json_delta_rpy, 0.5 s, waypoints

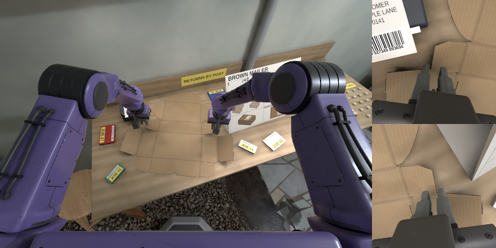R 579 -146 825, 14 0 -99, -9 -100 -1, 14. L 609 212 825, 15 -2 -99, -9 -100 1, 17. Base. Head 0 55. Camera 123 0 1497, 57 0 -82, 0 -100 0

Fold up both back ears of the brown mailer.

{"right": {"position": {"x": 4.6, "y": -12.3, "z": -44.5}, "rotation": {"roll": -0.9, "pitch": -6.6, "yaw": 0.1}, "grip": 0.00}, "left": {"position": {"x": 7.0, "y": 11.6, "z": -44.9}, "rotation": {"roll": -0.2, "pitch": -5.9, "yaw": 0.2}, "grip": 0.00}, "base": {"forward": -0.1, "left": 0.0, "turn_left": 0.0}}
